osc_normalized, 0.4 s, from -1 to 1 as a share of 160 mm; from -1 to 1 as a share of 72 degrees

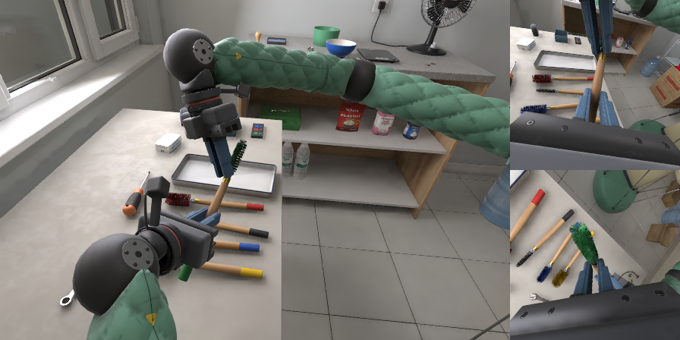R 813 -110 253, -33 24 -91, -80 44 41, 11. L 821 -34 200, -18 -89 -41, -98 20 0, 16. Camera 680 308 577, 14 -79 -59, -98 -20 4

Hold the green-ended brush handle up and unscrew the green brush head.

[-0.058, 0.007, -0.003, -0.101, -0.524, 0.359, 1.00, -0.002, -0.002, 0.002, 0.000, 0.000, 0.000, 1.00]
